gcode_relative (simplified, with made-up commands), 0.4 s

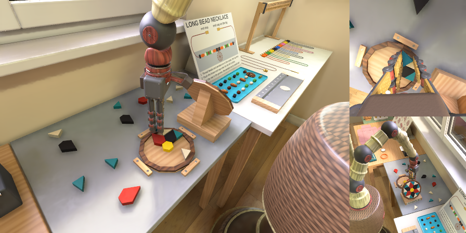R 412 390 816, 0 0 -100, 80 -60 0, 25. Camera 7 527 1202, 69 -33 -64, -39 -92 5

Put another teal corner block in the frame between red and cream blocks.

G91 G1 X0.5 Y0.0 Z-7.7 A-0.1 B0.0 C0.6 S23.4
